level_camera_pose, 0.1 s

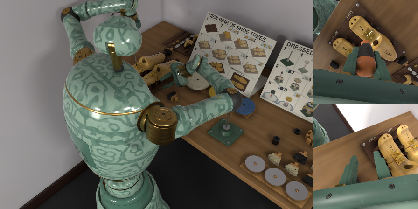R -24 1021 1169, -77 62 14, -27 -51 81, 33. L -172 898 1361, 0 100 1, 27 -1 96, 29. Base. Camera 1982, -4 71 71, 100 6 0
R494755542423562514473449581033 L457724590500600501527499596029 B500500500

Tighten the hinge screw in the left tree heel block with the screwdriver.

L457724590500600500477499597019
